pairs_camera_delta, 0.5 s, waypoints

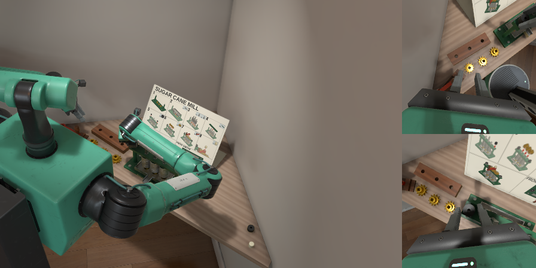R -283 40 1787, -9 34 94, 100 3 8, 40. L -516 -77 1820, 33 60 73, 21 70 -68, 29. Base. Camera 1443, 8 -70 -71

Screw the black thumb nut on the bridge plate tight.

R: position x=-1 y=+1 z=+3 rotation rx=-24.3 ry=-1.7 rz=-2.9 | L: position x=+0 y=+0 z=+0 | base forward=+0 left=+0 turn_left=+0.0
